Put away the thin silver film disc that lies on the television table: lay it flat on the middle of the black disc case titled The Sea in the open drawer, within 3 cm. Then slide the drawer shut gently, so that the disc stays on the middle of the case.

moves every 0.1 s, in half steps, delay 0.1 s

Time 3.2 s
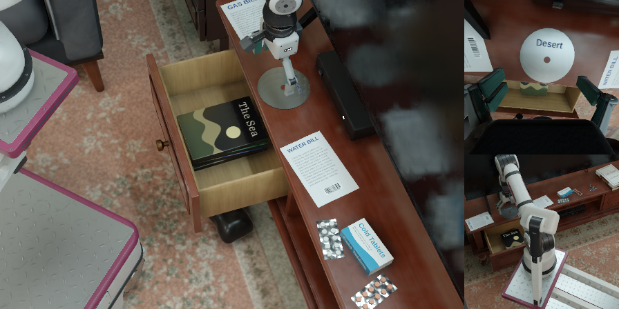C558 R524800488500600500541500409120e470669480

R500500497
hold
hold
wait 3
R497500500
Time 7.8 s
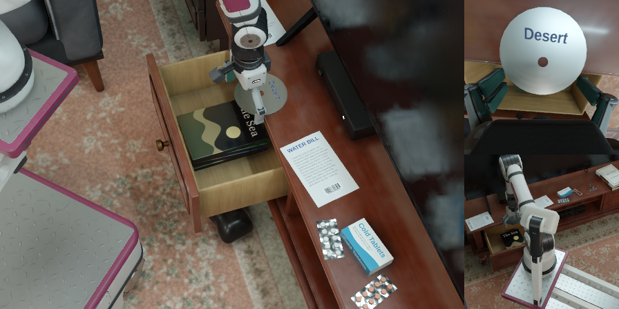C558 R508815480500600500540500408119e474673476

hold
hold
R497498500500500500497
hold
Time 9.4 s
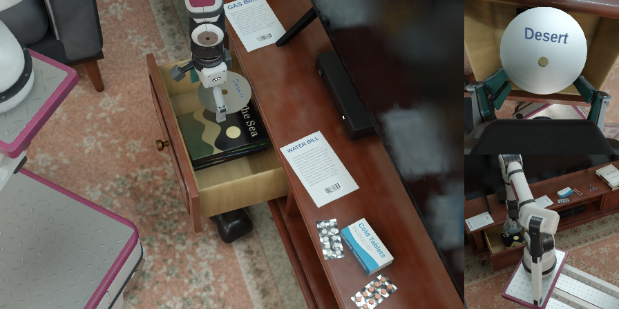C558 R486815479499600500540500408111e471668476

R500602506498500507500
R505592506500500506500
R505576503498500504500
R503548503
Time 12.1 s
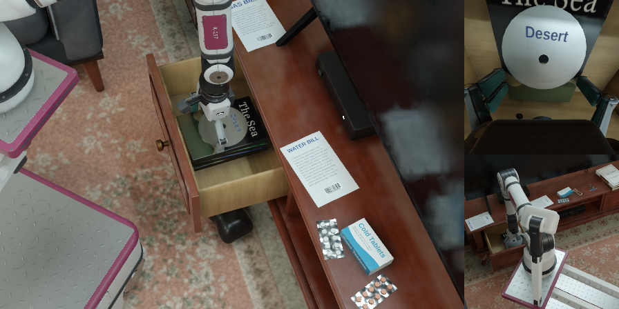C558 R486846480490599497540501408120e479699481

R486426496503500492500
R483406496504500486500
R481402493504500486500
R464408486504500486500
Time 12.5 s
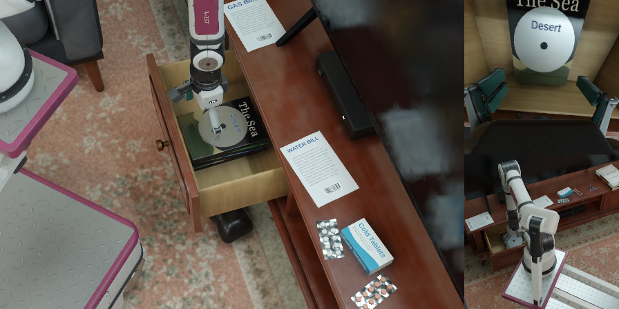C558 R483831480496600499540501408120e477683478

R444426477504502486500
R420458468504502489500
R407488462502500493500
R400506460502500496500e519522457
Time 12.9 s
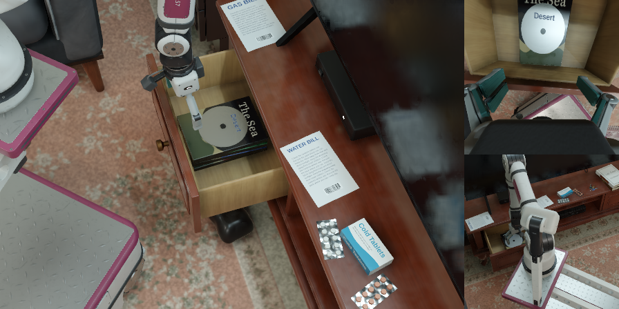C558 R472815475506600502540499408120e473667470

R404518461503500495500e529544457
R437550472502500493500e536582472
R473582487502500493500e538608483
R502588496
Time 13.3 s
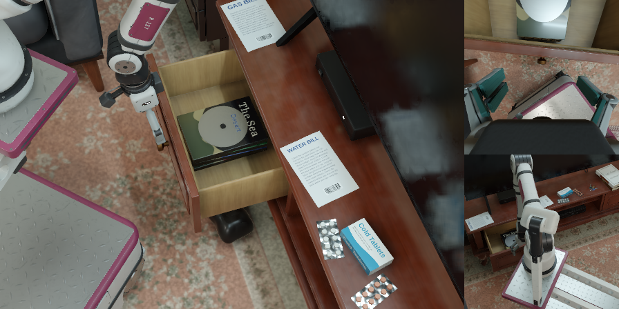C558 R454820468510599503540499408120e479678463

R517572501502500496500
R528542508
R533520511
R539506512500500497500
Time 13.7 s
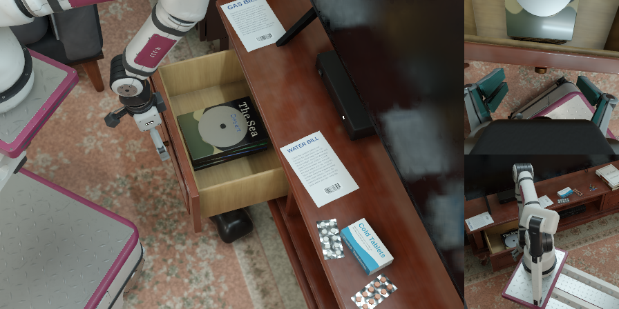C558 R457835468513599504540499408120e483695462

R543502513500500494500
R557502517504500486500
R571502521507500481500
R578502523507500478500
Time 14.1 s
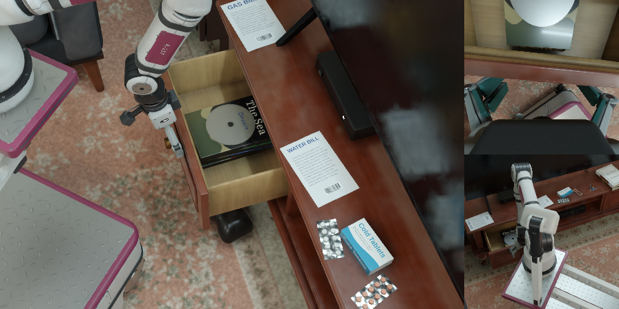C558 R466836471517598506540498408120e483694463

R579502525506500476500
R578502523506500476500e502510493
R578502523508500475500
R576502522508500475500
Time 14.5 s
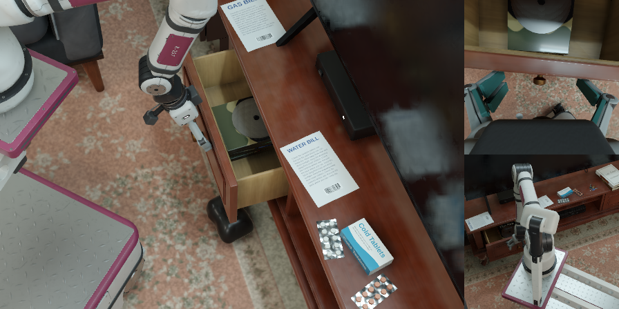C558 R482837476533594510539496408120e483695462

R578502523509500477500
R576500524507500478500
R575500523506500476500
R565500521506500479500
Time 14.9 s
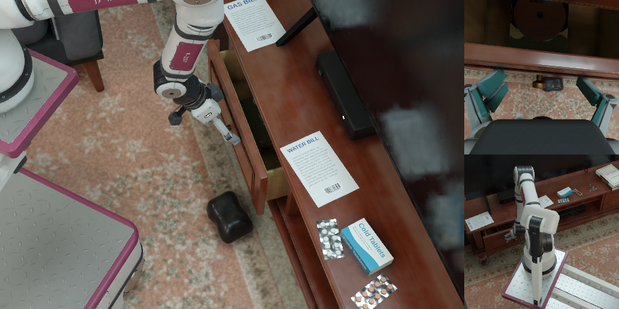C558 R499837481549586516539495408120e484700461

R553500515507500484500
R538500510
R524500506500500497500
R518500506e500498497
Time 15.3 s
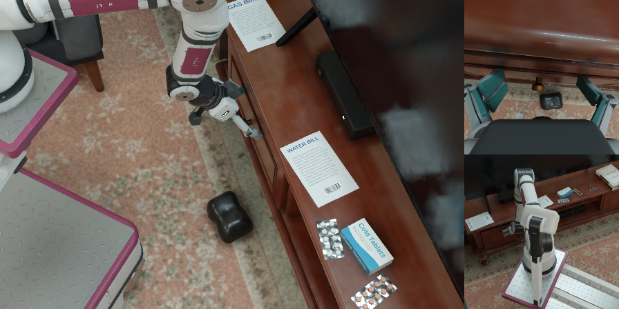C558 R511838485558579519538494408120e484703461

R515500505e500496497
R510500502
hold
hold
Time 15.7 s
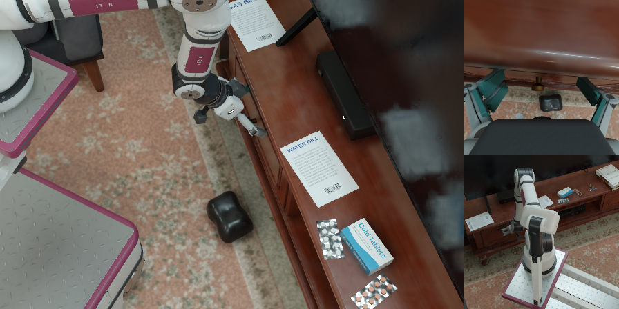C558 R513838486558579519538494408120e484703461

R490492498
R471484491
R436478481500500500500
R415472475
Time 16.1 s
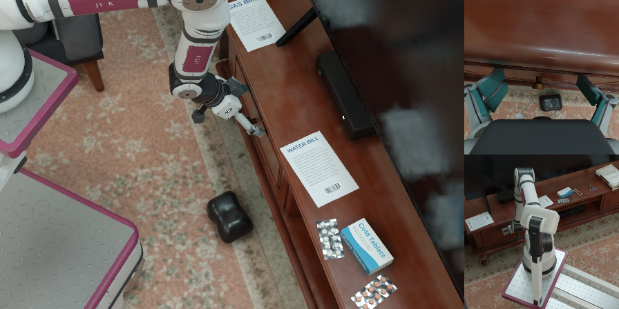C558 R510836485558579519538494408120e484702460

R425474477
R449482483
R471492491
hold
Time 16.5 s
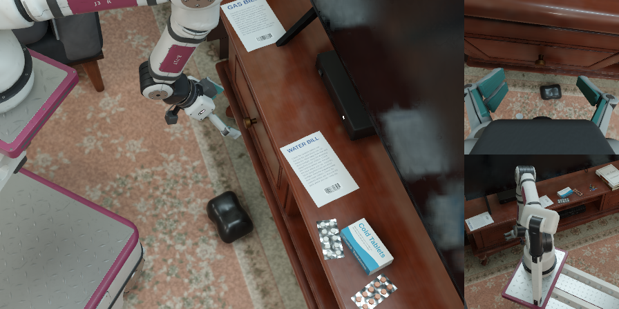C558 R496830480559579519538494408120e484699459

hold
hold
hold
hold
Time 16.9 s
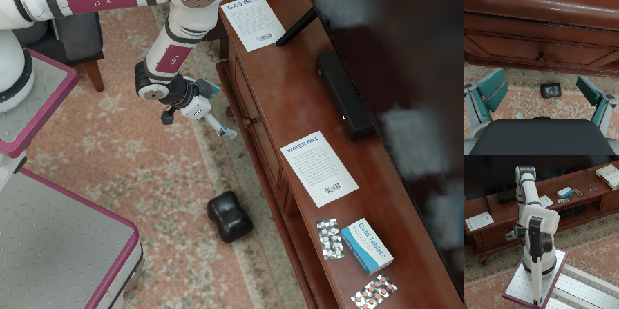C558 R495830480559579519538494408120e484699459

hold
hold
hold
hold
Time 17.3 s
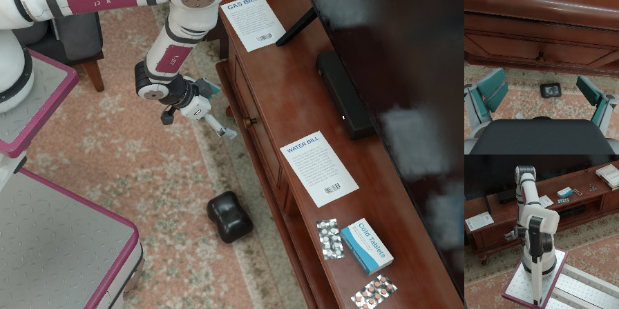C558 R495830480558579519538494408120e484699459

hold
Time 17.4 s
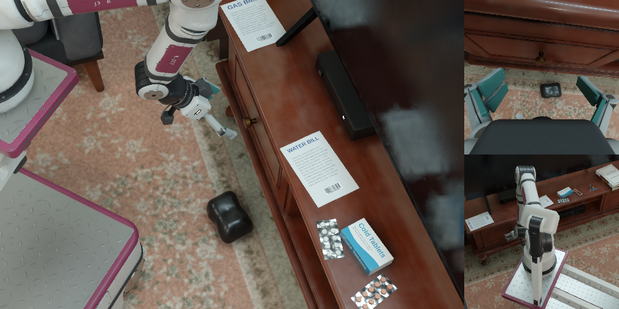C558 R495830480558579519538494408120e484699459

hold
hold
hold
hold
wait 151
done
